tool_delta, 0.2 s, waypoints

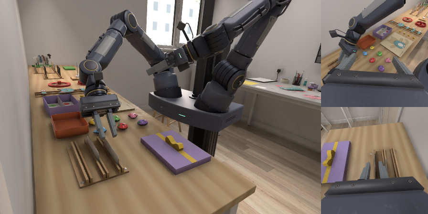R -135 260 494, 41 67 -62, -83 0 -55, 24. L -12 93 675, -83 53 18, 25 6 97, 110. Base. Camera 1115, 2 32 95, 100 -7 0

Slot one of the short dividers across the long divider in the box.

R490500508 L500500500500500500500 B500500500
